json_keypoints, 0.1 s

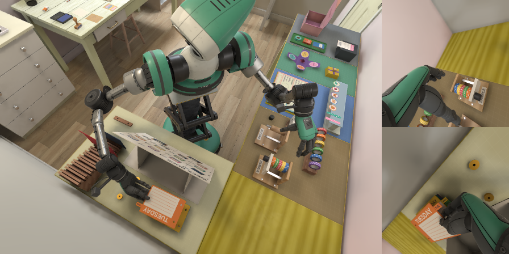R 495 -414 889, 72 66 -23, -5 -27 -96, 0, tips 16 41 124, 21 53 126, 2 50 125, -12 47 121, -28 49 109. L 540 203 1055, 0 0 -100, -100 0 0, 96, tips 15 12 123, 21 -106 124, 4 -106 125, -13 -107 122, -28 -104 102. Base. Camera 673 -336 1739, -44 23 -87, 39 92 5
{"right": {"points": [408.7, -492.4, 916.1, 495.6, -410.9, 898.5, 494.5, -416.4, 879.3], "thumb": [15.7, 41.3, 123.6], "index": [20.5, 53.3, 126.1], "middle": [2.1, 49.7, 124.9], "ring": [-11.9, 47.4, 120.9], "little": [-27.6, 49.0, 108.8]}, "left": {"points": [540.4, 203.0, 1174.7, 482.4, 203.4, 1054.7, 598.4, 203.4, 1054.7], "thumb": [15.0, 12.0, 123.1], "index": [21.1, -105.7, 124.2], "middle": [3.9, -106.2, 125.3], "ring": [-12.6, -106.9, 121.5], "little": [-28.2, -104.4, 102.2]}, "base": [0.0, 0.0, 0.000]}

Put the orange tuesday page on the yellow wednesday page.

{"right": {"points": [421.1, -474.9, 909.2, 509.0, -395.1, 889.4, 507.2, -400.4, 870.2], "thumb": [18.1, 79.2, 100.6], "index": [18.7, 27.1, 111.9], "middle": [5.1, 38.7, 118.6], "ring": [-11.5, 44.3, 119.3], "little": [-27.5, 49.0, 108.8]}, "left": {"points": [540.2, 203.2, 1174.9, 482.1, 203.4, 1054.9, 598.1, 203.4, 1054.8]}, "base": [-0.1, 0.0, 0.000]}
